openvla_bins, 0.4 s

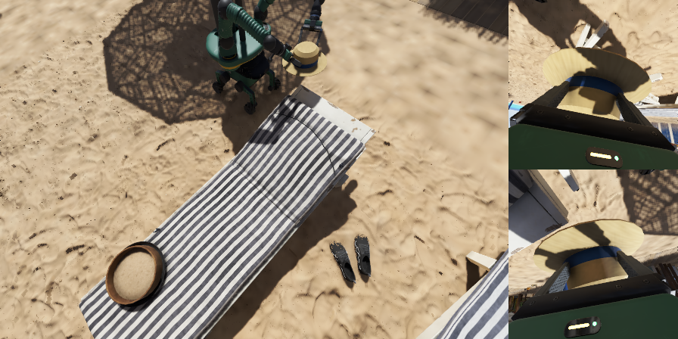R 267 -725 1187, 70 -9 71, -47 -81 36, 103. L 358 -827 1221, -19 90 39, 95 27 -18, 105. Base. Camera 1532, -7 -36 -93

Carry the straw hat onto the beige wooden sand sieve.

127 128 128 128 128 128 234 127 128 128 128 128 128 240 127 115 128
